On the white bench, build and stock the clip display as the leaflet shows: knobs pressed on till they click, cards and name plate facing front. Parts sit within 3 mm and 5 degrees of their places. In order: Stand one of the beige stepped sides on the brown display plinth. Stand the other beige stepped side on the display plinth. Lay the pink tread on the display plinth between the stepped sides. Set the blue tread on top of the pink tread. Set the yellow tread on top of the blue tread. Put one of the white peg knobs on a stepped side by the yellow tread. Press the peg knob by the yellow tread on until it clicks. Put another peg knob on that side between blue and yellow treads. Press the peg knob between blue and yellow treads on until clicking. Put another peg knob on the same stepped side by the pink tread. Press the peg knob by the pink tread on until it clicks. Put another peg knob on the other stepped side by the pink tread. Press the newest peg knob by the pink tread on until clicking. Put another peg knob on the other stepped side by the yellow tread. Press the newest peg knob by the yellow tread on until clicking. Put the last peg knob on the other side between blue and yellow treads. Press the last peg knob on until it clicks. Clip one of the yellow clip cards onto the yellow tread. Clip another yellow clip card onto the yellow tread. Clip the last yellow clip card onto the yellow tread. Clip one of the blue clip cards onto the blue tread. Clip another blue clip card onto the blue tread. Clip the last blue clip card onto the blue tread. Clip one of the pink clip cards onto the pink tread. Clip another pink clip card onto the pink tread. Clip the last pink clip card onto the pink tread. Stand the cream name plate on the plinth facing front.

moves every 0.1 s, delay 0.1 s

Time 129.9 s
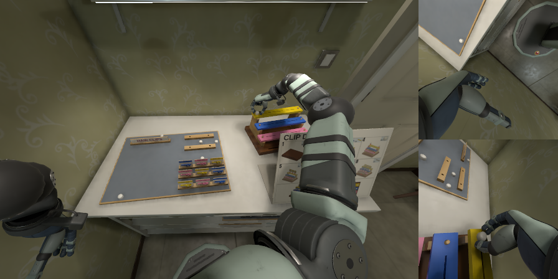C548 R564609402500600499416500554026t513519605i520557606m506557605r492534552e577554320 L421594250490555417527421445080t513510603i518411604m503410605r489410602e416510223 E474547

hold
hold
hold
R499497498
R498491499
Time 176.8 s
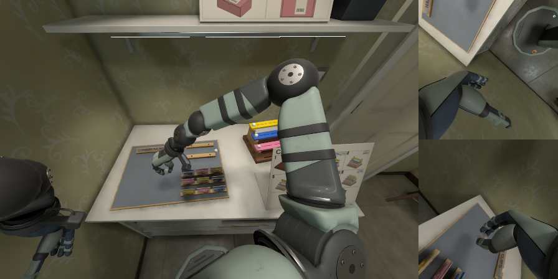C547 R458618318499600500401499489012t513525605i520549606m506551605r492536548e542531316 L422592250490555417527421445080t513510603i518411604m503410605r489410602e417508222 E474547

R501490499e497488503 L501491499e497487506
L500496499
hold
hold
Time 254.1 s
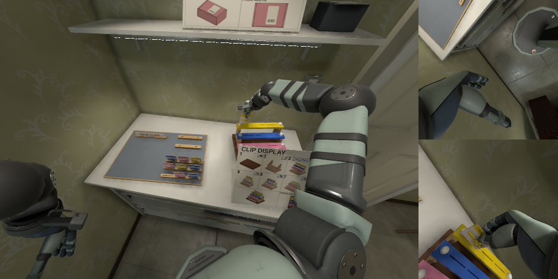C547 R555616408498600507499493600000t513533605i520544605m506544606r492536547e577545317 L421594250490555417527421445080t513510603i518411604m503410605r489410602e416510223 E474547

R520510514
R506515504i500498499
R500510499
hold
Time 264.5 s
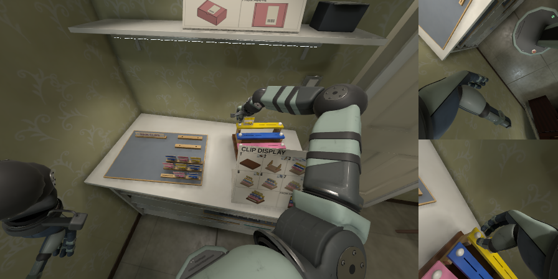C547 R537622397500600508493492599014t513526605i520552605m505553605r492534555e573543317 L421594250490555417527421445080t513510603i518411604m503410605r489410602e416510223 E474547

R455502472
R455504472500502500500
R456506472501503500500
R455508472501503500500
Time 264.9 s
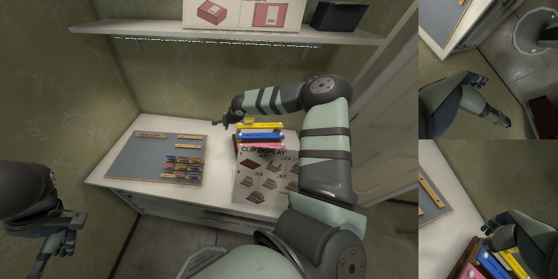C547 R517624386500600509498491600014t513526605i520552605m505553605r492534555e561539319 L421594250490555417527421445080t513510603i518411604m503410605r489410602e416510223 E474547

R456510473501503501500
R457512473e460506507
R458514473500502500500
R459517473500503500500
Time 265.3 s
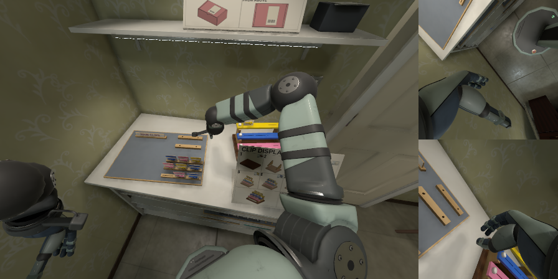C547 R498630374500600510501490600014t513526605i520552605m505553605r492534555e543541322 L421595250490555417527421445080t513510603i518411604m503410605r489410602e416510223 E474547

R458519474501503501500
R459519474501502501500
R460520474501502500500
R460520474501502500500
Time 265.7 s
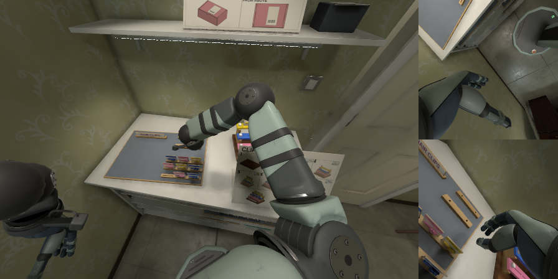C547 R480639363500599511505489599014t513526605i520552605m505553605r492534555e523547320 L422595250490555417527421445080t513510603i518411604m503410605r489410602e417510223 E474547

R460521474501503500500
R464520477
R470519480501502501500
R482519488
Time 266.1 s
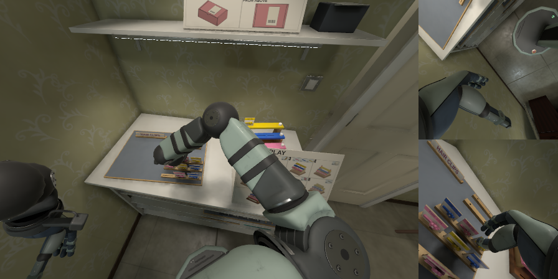C547 R464648353501599512509488599014t513526605i520552605m505553605r492534555e505557314 L422595250490555417527421445080t513510603i518411604m503410605r489410602e417510223 E474547

R495517495
R502510499
R503503501
hold
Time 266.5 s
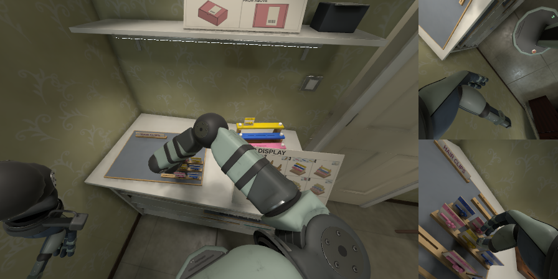C547 R462653352500599512510488599014t513526605i520552605m505553605r492534555e502561314 L422595250490555417527421445080t513510603i518411604m503410605r489410602e417510223 E474547

hold
R501499499
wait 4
R503500500
hold
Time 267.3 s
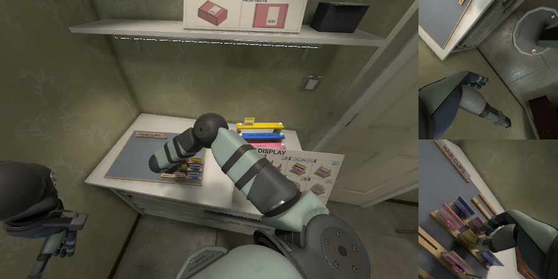C547 R462653353500599512510488599014t513526605i520552605m505553605r492534555e502561314 L422595250490555417527421445080t513510603i518411604m503410605r489410602e417510223 E474547

R503500500
hold
hold
R501500499
R501506500e500509502
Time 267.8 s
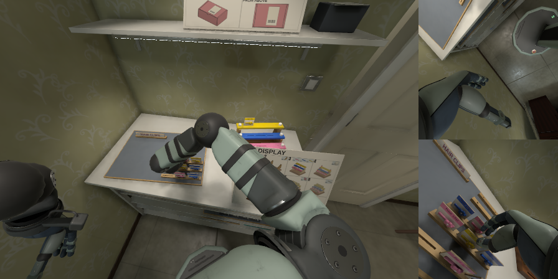C547 R463653353500599512510488599014t513526605i520552605m505553605r492534555e503561314 L422595250490555417527421445080t513510603i518411604m503410605r489410602e417510223 E474547

R501513500499500500500
R501515500
R501512500
R501506500
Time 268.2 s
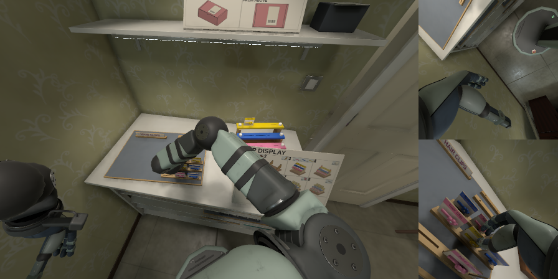C547 R463659353500599511510489599014t513526605i520552605m505553605r492534555e502566314 L422595250490555417527421445080t513510603i518411604m503410605r489410602e417510223 E474547

R501502499
hold
hold
hold
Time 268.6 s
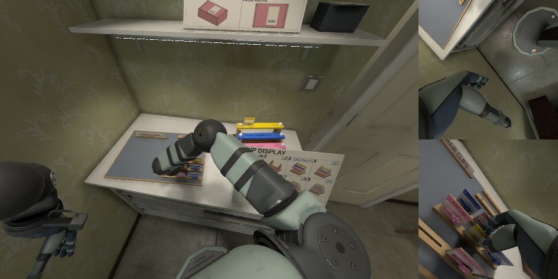C547 R463660353500599511510489599014t513526605i520552605m505553605r492534555e502567314 L422595250490555417527421445080t513510603i518411604m503410605r489410602e417510223 E474547

Rt500505499i499496500m500497500
Rt500507500i499494500m500496501
Rm500496500
Rt500505500i500494500m500495500
Rt500506500i500494500m500494500
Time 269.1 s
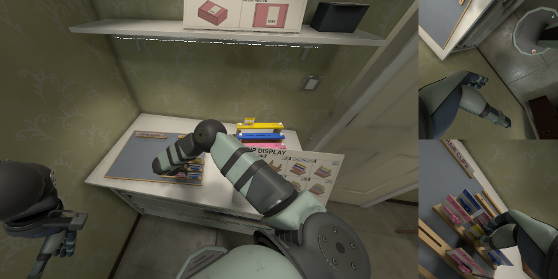C547 R463660353500599511510489599003t513532605i520546606m505548605r492534555e502567314 L422595250490555417527421445080t513510603i518411604m503410605r489410602e417510223 E474547

hold
Rt500502499i500497499m500499499
Rt500507497i499496498m500499498r500500499
Rt501511496i499495498m499497498r500500497
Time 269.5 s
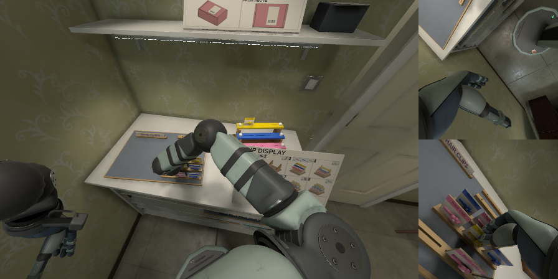C547 R463660353500599511510489599000t513532605i520543606m505545605r492534555e502567315 L422595250490555417527421445080t513510603i518411604m503410605r489410602e417510223 E474547

Rt501512495i499497498
Rt501511496
Rr500500498
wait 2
Rr500500498
hold
R501494500
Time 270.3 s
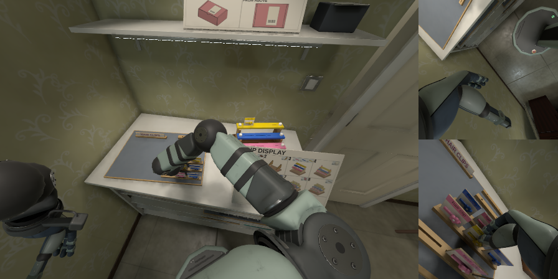C547 R463660353500599511510489599000t513532605i520543606m505544605r492534550e502567314 L422595250490555417527421445080t513510603i518411604m503410605r489410602e417510223 E474547

R502483500r500501498
R504471501
R508461502
R519462508499499500500
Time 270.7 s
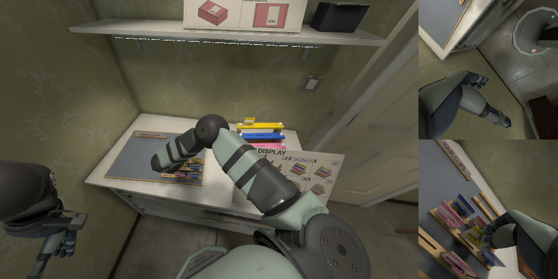C547 R464651353500599511510489599000t512533605i520542605m505545605r492535548e506557315 L422595250490555417527421445080t513510603i518411604m503410605r489410602e417510223 E474547

R533469515i500498499m500497498r500501499
R542476520499499500500
R545477523e547480513
R544478522500499500500
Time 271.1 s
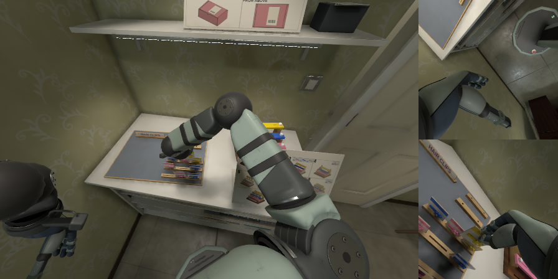C547 R478638361500599510508490599000t512533605i520542605m505545605r492536547e523546320 L422595250490555417527421445080t513510603i518411604m503410605r489410602e417510223 E474547

R544478521500499500500
R544478521
R544478521500499500500
R545479521499498499500
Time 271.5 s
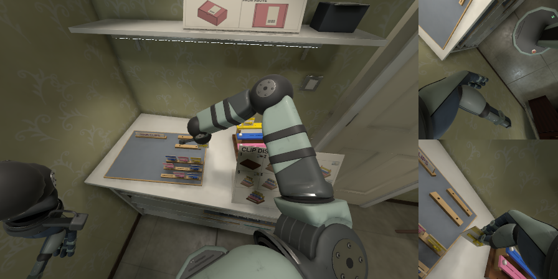C547 R497628370500599510507490599000t512533605i520542605m505545605r492536547e544539321 L422595250490555417527421445080t513510603i518411604m503410605r489410602e416510223 E474547

R546481522e548496495
R546483522500499500500
R546484523500499500500
R546485522
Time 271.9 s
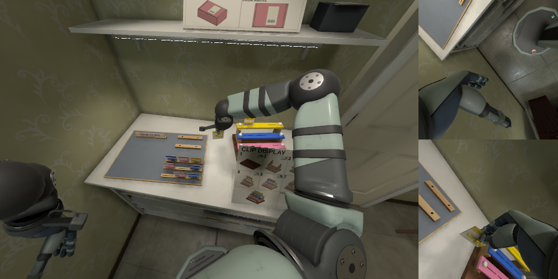C547 R517620380499600509504491599000t512533605i520542605m505545605r492536547e564537317 L421594250490555417527421445080t513510603i518411604m503410605r489410602e416510223 E474547

R546487522500499500500
R547489523
R546491522500499500500
R546492522499499500500
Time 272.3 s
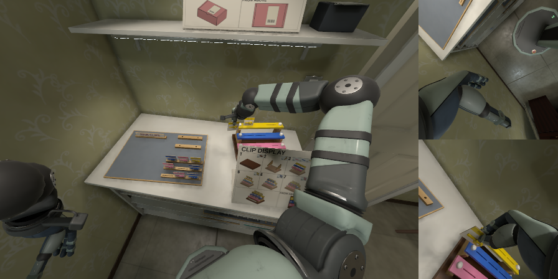C547 R537615391499600509503491600000t512533605i520542605m505545605r492536547e578540313 L421594250490555417527421445080t513510603i518411604m503410605r489410602e416510223 E474547

R547494523499498499500e518512496
R547495523
R547495523500499500500
R546495522500499500500
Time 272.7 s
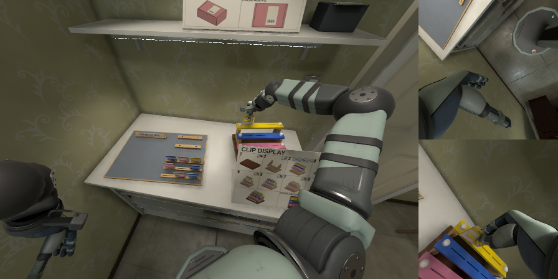C547 R558613402499600508500492600000t512533605i520542605m505545605r492536547e584545312 L421594250490555417527421445080t513510603i518411604m503410605r489410602e416510223 E474547

R545495522500499500500
R538504518500499500500
R526519513
R514527506
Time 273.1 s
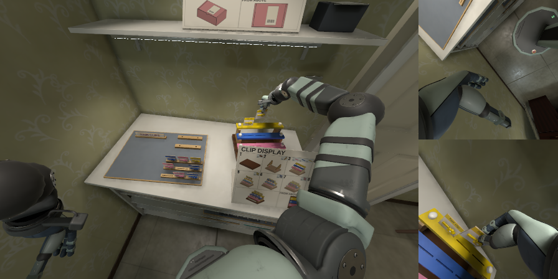C547 R576614411499600507498493600000t512533605i520542605m505545605r492536547e583551316 L421594250490555417527421445080t513510603i518411604m503410605r489410602e416510223 E474547

R505524501
R500515499t503511497i499498499m500496498
hold
hold
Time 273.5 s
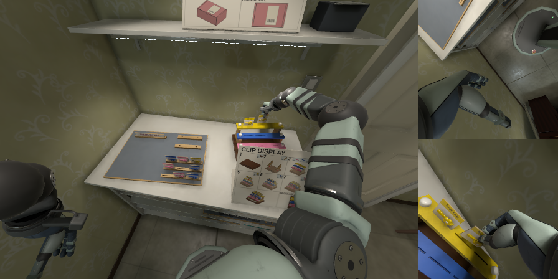C548 R579624413499600507498493600000t512533605i520542605m505545605r492536547e583555317 L421594250490555417527421445080t513510603i518411604m503410605r489410602e416510223 E474547

R499498498
hold
hold
hold
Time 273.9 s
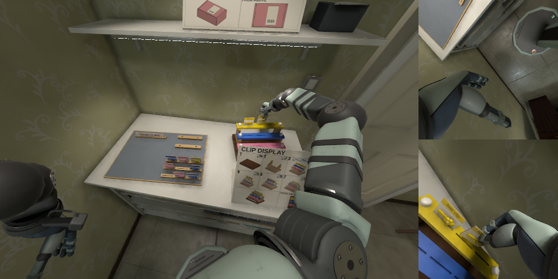C548 R579624413499600508498492600000t513533605i520542605m505545605r492536547e583555317 L421594250490555417527421445080t513510603i518411604m503410605r489410602e416510223 E474547

hold
R498498497
R497498497
hold
R499499498500499500500
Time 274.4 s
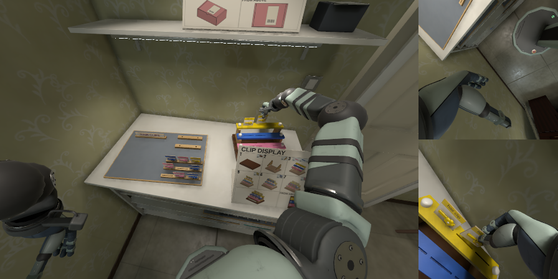C547 R578624412499600508498492600000t513533605i520542605m505545605r492536547e583555317 L421594250490555417527421445080t513510603i518411604m503410605r489410602e416510223 E474547

hold
hold
R499499498500502499500
R498500498499504498500
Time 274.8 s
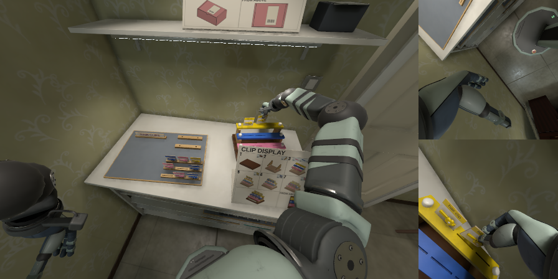C548 R578624412499600508498492600000t513533605i520542605m505545605r492536547e583555317 L421594250490555417527421445080t513510603i518411604m503410605r489410602e416510223 E474547

R497500498499504498500
R498500498499504498500
R498501498498505498500
R498501499498505498500
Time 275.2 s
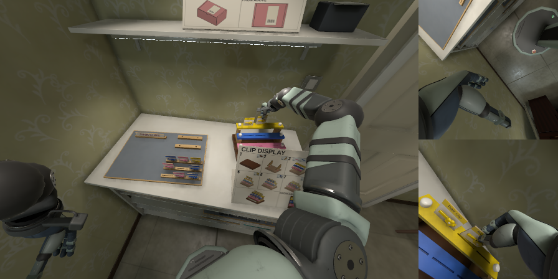C547 R577625412502600505504494600000t513533605i520542605m505545605r492536547e579554319 L421594250490555417527421445080t513510603i518411604m503410605r489410602e416510223 E474547

R498501499498504498500
R498501498499504498500
R499500498499503499500
hold
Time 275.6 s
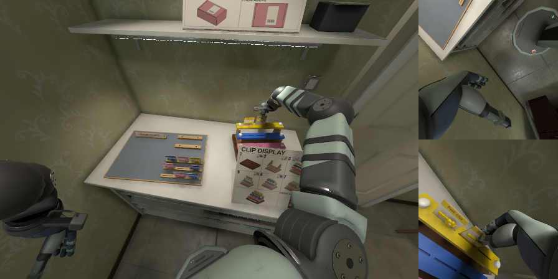C548 R577626412505600502511497599000t513533605i520542605m505545605r492536547e576554320 L421594250490555417527421445080t513510603i518411604m503410605r489410602e416510223 E474547

hold
hold
hold
R500500498
R500501498501500500500
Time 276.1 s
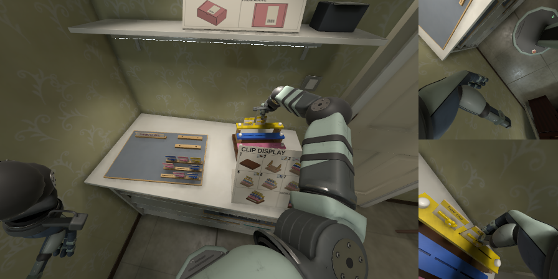C548 R577626412505600502511497599000t513533605i520542606m505545605r492536547e576554320 L421594250490555417527421445080t513510603i518411604m503410605r489410602e416510223 E474547

hold
R500499498
R499499498
R499500499
